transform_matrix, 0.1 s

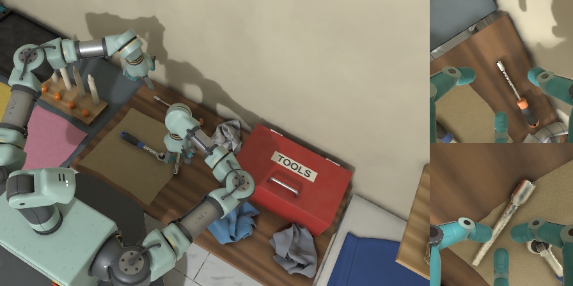R 488 -73 33, 0 0 -100, -39 92 0, 24, tips 0 -20 133, 17 10 132, -17 10 132. L 645 167 151, 31 -1 -95, 95 -1 31, 69, tips 0 43 146, 37 -21 146, -37 -21 146. Base. Camera -85 -412 1232, 49 18 -85, 49 -87 10
right matrix: -0.922 -0.386 0.000 0.488 -0.386 0.922 -0.003 -0.073 0.001 -0.003 -1.000 0.033; gripper: 0.024; thumb: 0.000 -0.020 0.133; index: 0.017 0.010 0.132; middle: -0.017 0.010 0.132
left matrix: 0.011 0.951 0.309 0.645 1.000 -0.010 -0.006 0.167 -0.003 0.309 -0.951 0.151; gripper: 0.069; thumb: 0.000 0.043 0.146; index: 0.037 -0.021 0.146; middle: -0.037 -0.021 0.146
base: 0.000 0.000 0.000

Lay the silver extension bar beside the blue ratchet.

right matrix: -0.922 -0.386 0.000 0.487 -0.386 0.922 -0.003 -0.072 0.001 -0.003 -1.000 0.031; index: 0.017 0.010 0.133; middle: -0.018 0.010 0.133
left matrix: 0.013 0.950 0.311 0.645 1.000 -0.011 -0.007 0.167 -0.003 0.311 -0.951 0.151; gripper: 0.070; thumb: 0.000 0.042 0.146
